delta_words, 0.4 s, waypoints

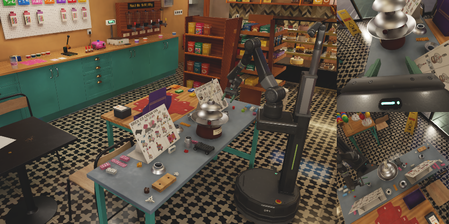R 506 894 2253, -49 57 -66, -80 0 60, 70. Base. Camera 1093, 0 41 91, 100 0 0

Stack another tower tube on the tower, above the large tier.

R right 29 down 86 away 54 tipaway 0 B500500500
